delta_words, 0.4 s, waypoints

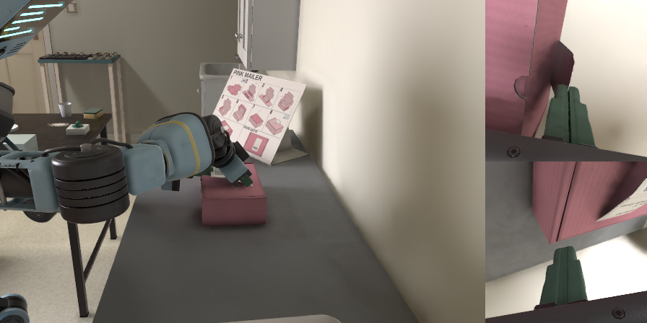R 17 410 962, 45 71 54, -48 -32 82, 0. L -81 431 1076, 99 10 12, 10 -99 -1, 0. Base. Camera 538, 1 35 94, 100 -2 0

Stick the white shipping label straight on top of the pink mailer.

R right 3 down 9 away 50 cw 1 L down 7 away 1 tipnear 1 tipleft 11 open 1 B500500500
